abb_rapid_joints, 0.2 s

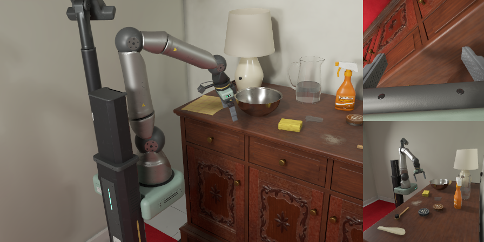R joints 40 -10 15 129 8 45 8, 383 -131 255, 28 -7 -96, 58 80 11, 110. Torso joints 412. Base. Camera -859 -1003 896, 67 62 -41, 66 -75 -6
MoveAbsJ [39.8,-10.5,15.4,128.7,8.1,45.4,7.7], vmax, fine, tool0;
g_MoveTo 110.0;
Set_torso [411.6];
Set_base [0.0,0.0,0.0];

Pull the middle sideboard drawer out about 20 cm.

MoveAbsJ [42.5,-10.8,16.0,129.1,6.3,45.1,5.7], vmax, fine, tool0;
Set_base [0.0,-0.3,0.0];
